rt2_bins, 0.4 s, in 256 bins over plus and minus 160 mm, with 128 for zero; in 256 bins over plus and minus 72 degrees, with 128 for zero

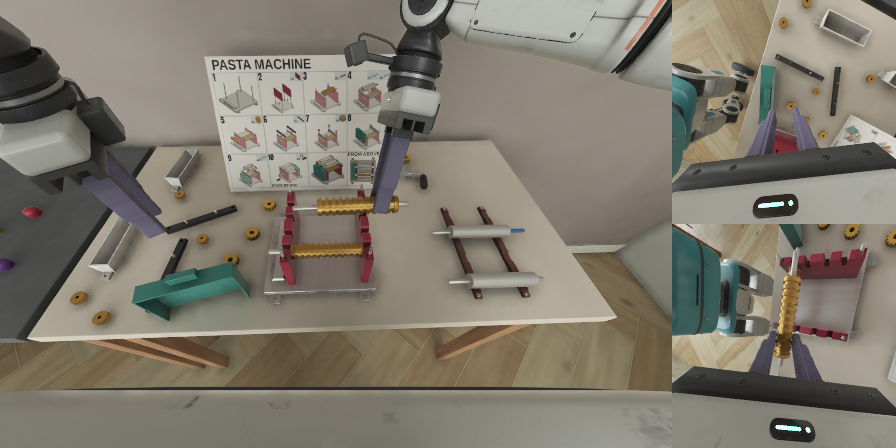R 420 -74 190, -45 17 -88, 89 1 -46, 30. L 361 271 218, 0 0 -100, 85 53 0, 29. Base. Head 0 53. Camera 144 0 493, 60 0 -80, 0 -100 0

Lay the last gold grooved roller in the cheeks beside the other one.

0 126 168 100 129 148 129 255 128 128 128 128 128 128 197 128 128 128 128 128
